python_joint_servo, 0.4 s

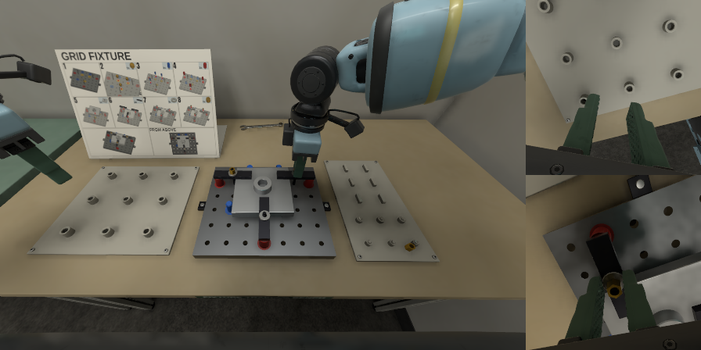R joints 153 19 -121 95 120 -71 160, 514 -87 75, -1 0 -100, -99 13 1, 20. L joints 138 71 -82 114 106 -109 16, 425 365 159, 0 0 -100, -51 -86 0, 29. Torso joints 341. Base. Head 0 48. Camera 215 0 384, 67 0 -74, 0 -100 0
right.servo_j([2.668, 0.335, -2.106, 1.662, 2.095, -1.239, 2.796])
right.gripper.move(0.020)
left.servo_j([2.408, 1.233, -1.430, 1.997, 1.842, -1.898, 0.286])
left.gripper.move(0.029)
torso.move(0.341)
base.move(0.000, 0.000, 0.000)
head.move(-0.002, 0.838)

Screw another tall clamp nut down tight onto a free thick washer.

right.servo_j([2.659, 0.335, -2.094, 1.661, 2.084, -1.248, 2.695])
left.servo_j([2.407, 1.233, -1.431, 1.997, 1.841, -1.896, 0.286])
head.move(-0.005, 0.837)
